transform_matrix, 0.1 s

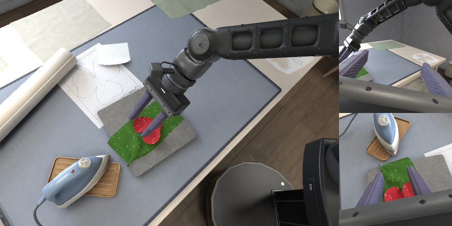R 708 -203 116, 51 42 -75, 63 -77 -1, 49. L 389 49 269, 8 -99 -7, -98 -7 -18, 110. Camera 672 -9 637, -7 -41 -91, -99 -5 10
right matrix: 0.583 0.634 0.509 0.708 0.473 -0.774 0.422 -0.203 0.661 -0.005 -0.750 0.116; gripper: 0.049
left matrix: -0.169 -0.982 0.083 0.389 -0.082 -0.070 -0.994 0.049 0.982 -0.175 -0.069 0.269; gripper: 0.110

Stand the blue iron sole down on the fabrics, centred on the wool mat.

right matrix: 0.553 0.599 0.579 0.740 0.421 -0.801 0.426 -0.171 0.719 0.008 -0.695 0.126
left matrix: -0.170 -0.982 0.083 0.389 -0.082 -0.069 -0.994 0.050 0.982 -0.176 -0.069 0.269
